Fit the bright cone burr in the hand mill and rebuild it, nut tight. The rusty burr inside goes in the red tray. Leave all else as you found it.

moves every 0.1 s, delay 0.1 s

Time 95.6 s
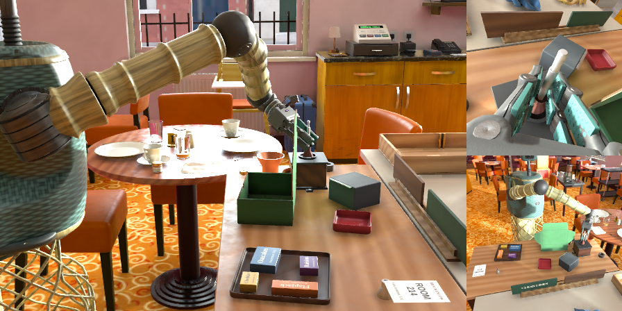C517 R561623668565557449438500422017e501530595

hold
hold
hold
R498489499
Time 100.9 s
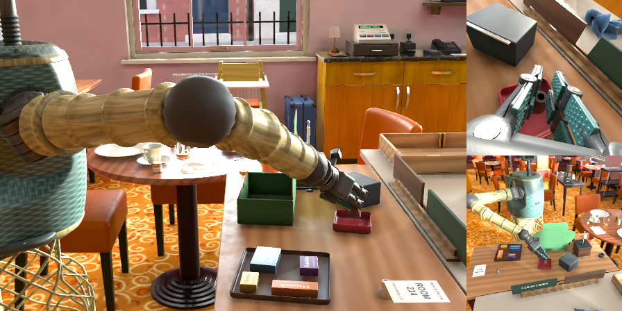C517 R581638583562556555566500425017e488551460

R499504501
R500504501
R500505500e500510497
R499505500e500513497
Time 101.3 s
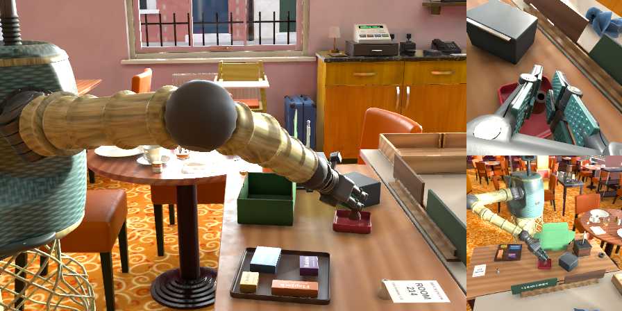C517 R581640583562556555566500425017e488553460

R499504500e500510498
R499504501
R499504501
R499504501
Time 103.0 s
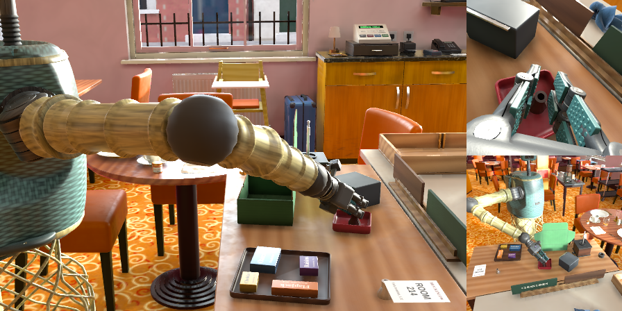C517 R581645583562556555566501425033e489558459

hold
R500500501
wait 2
R499493500
R499485500
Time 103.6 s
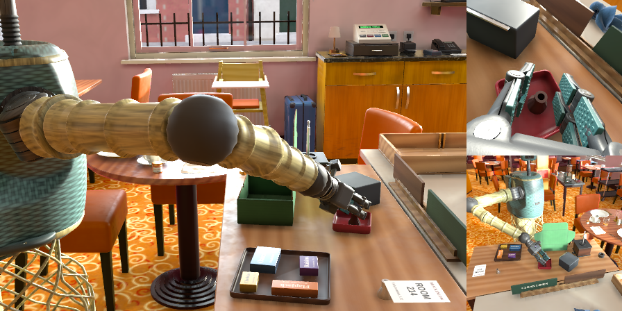C517 R581645583562556555566500425039e489559459

R499472500
R499461499500501500500
R499453492500504500500
R499453484500508500500
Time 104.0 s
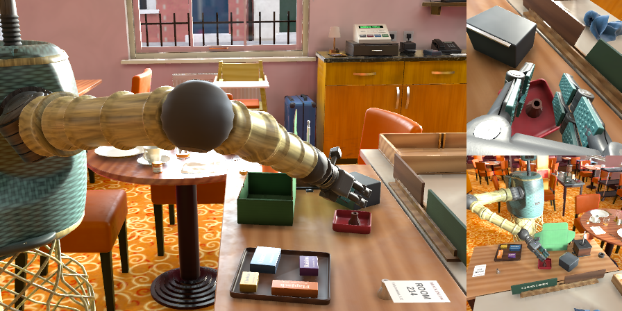C517 R580634582562556555566501425039e487551458

R498461475500513500500e480493481
R499472468499517500500e480505477
R499483464500518500500
R499490464500519500500
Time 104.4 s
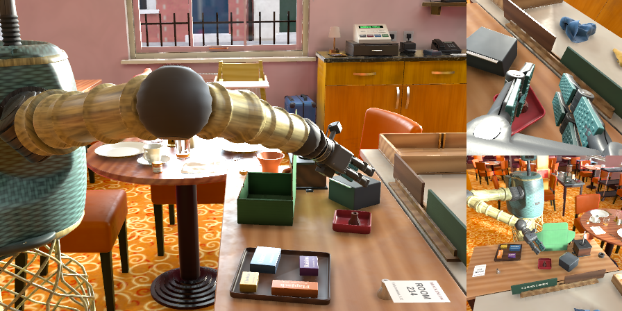C517 R580618572571556543552500415039e478547451

R499496464500519500500
R498498464500519500500
R498500463500519500500
R498501463500519500500
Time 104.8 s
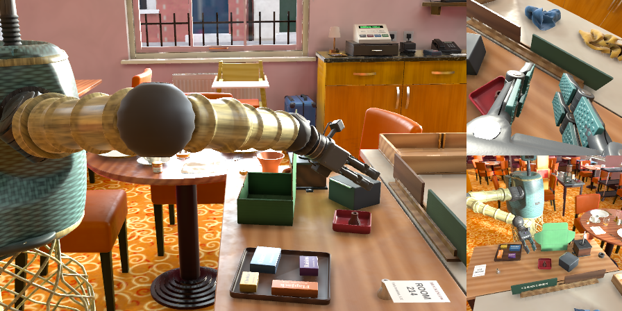C517 R579615557580556523527501404039e472551444

R499501464499519500500
R499501464499519500500
R498501464500519500500e495508494
R498501463500519500500e496508495
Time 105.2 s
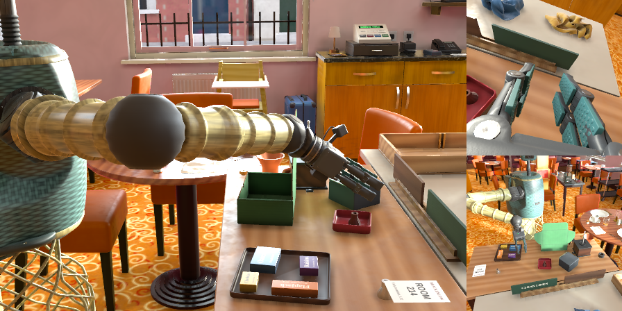C517 R578615541583556501501501400039e469554441

R498501463499519500500
R498501464499519499500
R498501464500519499500
R498503463500519500500
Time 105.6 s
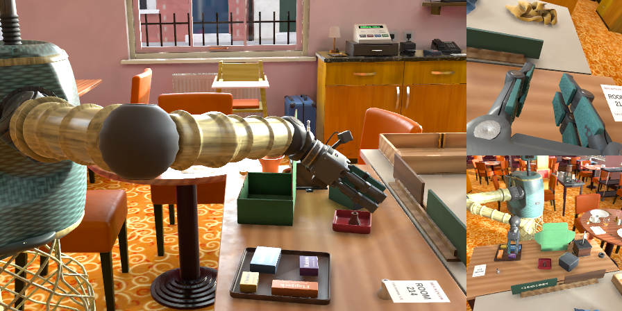C517 R577616525580556479474501403039e467557439

R498507463500520500500
R498511464499520500500
R497521466499518500500
R498531468499517500500e507506504
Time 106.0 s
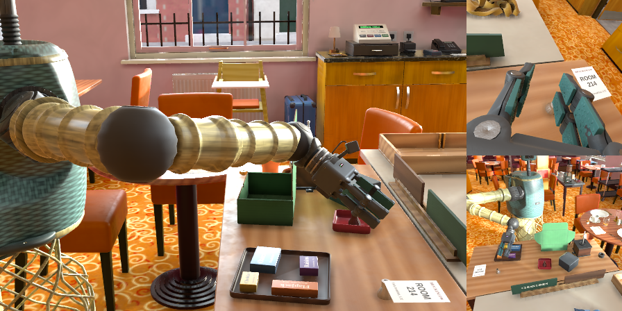C517 R576619509571556458448501414039e467558439

R499538476500513500500e510505507
R500539485500508500500e512502510
R499530494e508500506
R498518499e506501505
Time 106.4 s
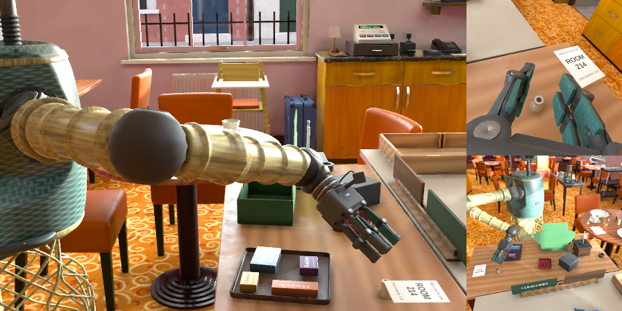C517 R575634499562556445433501425039e470559441

R499507501e504500504
Re501501501
hold
R499499500500501500500
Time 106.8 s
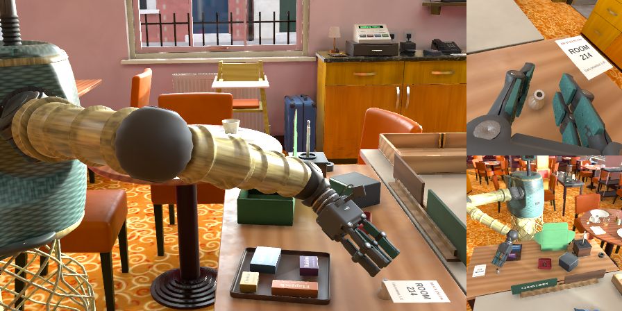C517 R575639498562556444433501426039e472560442

R499499501
R499499501500500500500
R500500500
R501504499
